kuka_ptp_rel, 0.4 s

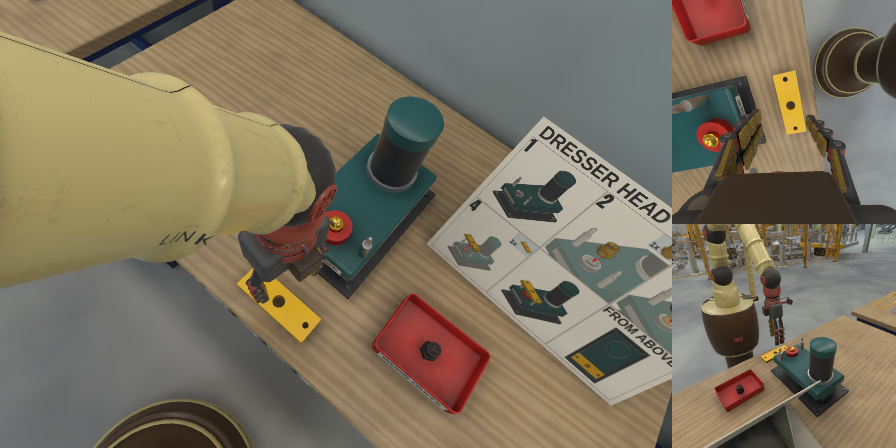R joints -16 8 34 99 0 39 104, 521 146 981, 1 0 -100, -100 -5 -1, 72. Torso joints 262. Camera 424 10 1514, 36 27 -89, 79 -60 13

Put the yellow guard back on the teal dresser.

PTP_REL {A1 -0.17, A2 2.23, A3 3.15, A4 0.84, A5 -0.07, A6 -6.28, A7 -7.78}
